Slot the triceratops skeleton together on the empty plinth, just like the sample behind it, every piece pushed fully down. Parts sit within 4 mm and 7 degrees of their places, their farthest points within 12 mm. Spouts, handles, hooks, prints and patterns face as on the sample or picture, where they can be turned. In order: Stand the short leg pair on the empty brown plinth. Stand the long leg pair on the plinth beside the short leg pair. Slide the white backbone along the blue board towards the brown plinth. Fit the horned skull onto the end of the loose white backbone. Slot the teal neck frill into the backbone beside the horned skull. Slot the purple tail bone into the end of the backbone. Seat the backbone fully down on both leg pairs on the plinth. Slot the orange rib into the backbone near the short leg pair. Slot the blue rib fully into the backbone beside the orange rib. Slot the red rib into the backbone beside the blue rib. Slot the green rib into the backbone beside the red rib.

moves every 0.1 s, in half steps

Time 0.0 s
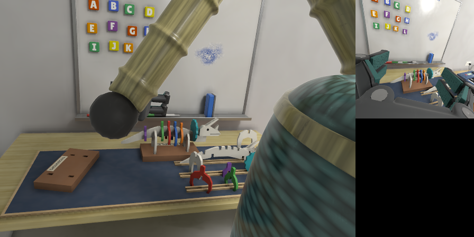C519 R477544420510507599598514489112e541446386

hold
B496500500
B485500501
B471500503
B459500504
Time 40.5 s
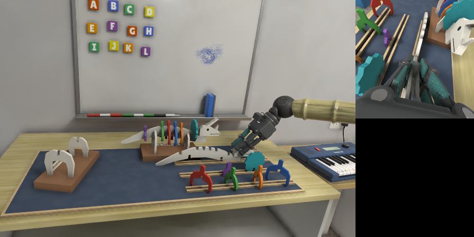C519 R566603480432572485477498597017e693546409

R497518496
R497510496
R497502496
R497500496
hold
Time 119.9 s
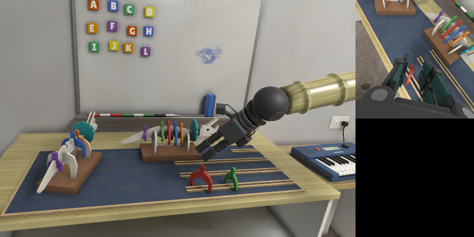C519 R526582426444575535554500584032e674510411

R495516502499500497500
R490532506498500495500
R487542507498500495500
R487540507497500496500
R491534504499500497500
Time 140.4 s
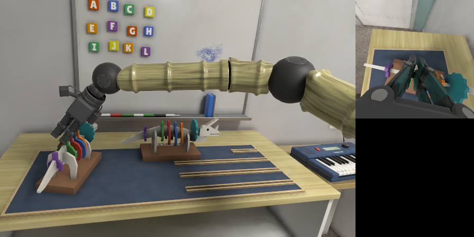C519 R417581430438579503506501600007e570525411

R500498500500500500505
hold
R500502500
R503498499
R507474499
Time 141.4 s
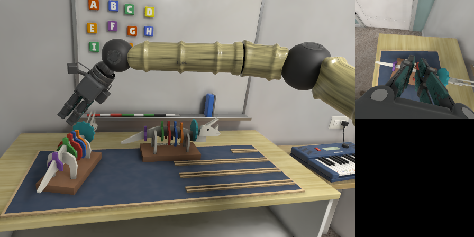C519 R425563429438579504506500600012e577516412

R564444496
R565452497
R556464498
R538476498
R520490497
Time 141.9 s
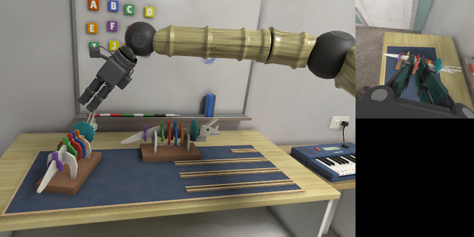C519 R439552428438578504506500600012e593508415

hold
hold
hold
hold
R517504498500500504540
R536508497500500512540
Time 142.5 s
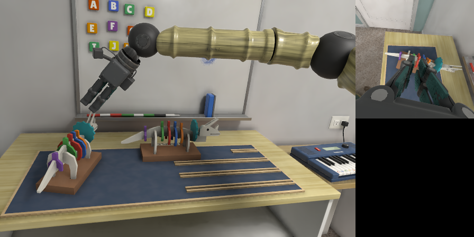C519 R442553428436577504506500600017e596508416

R551510498500500516540
R553512499500500516540
R545512497501500514540
R536508497500500512540
R522504498499500506533
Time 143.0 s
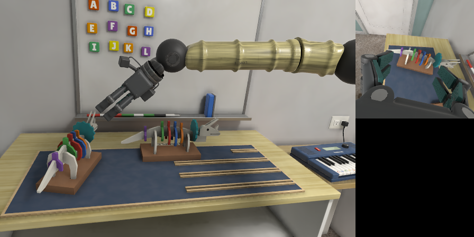C519 R454556428427568505507500600107e614511420

hold
hold
hold
hold
hold
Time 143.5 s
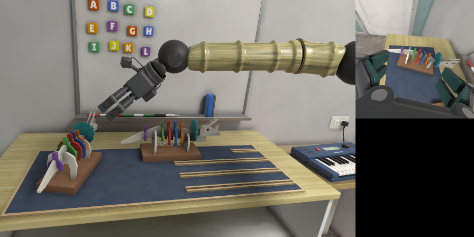C519 R454556428427568504507501600112e615511421

hold
hold
hold
hold
hold
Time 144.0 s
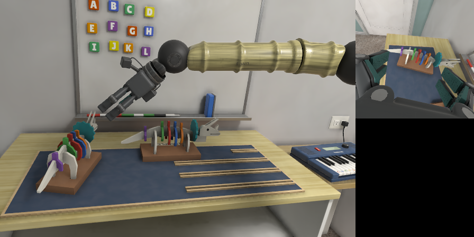C519 R454556428427568504507501600112e615511421

hold
hold
hold
hold
hold
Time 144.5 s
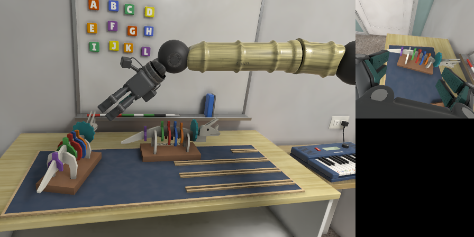C519 R454556428427568504507501600112e615511421

done
